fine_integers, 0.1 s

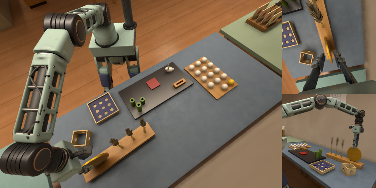R 706 4 189, 1 1 -100, 82 57 1, 36. Base. Camera 715 267 772, -47 -8 -88, -2 100 -8
70572,376,18937,14515,27855,185,3613,0,0,0

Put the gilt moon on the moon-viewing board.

70584,410,16994,14498,27839,192,3614,-15,-10,1
